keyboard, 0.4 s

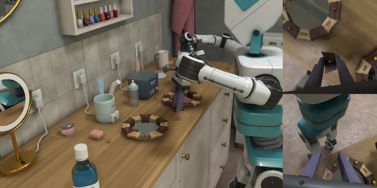R 310 582 1516, 30 76 -57, -88 0 -47, 47. L 145 648 1329, -14 99 -3, -25 -1 97, 34. Base. Camera 715, -2 39 92, 100 5 0

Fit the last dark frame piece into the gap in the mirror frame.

L> a63 r17 s68 e6 x8
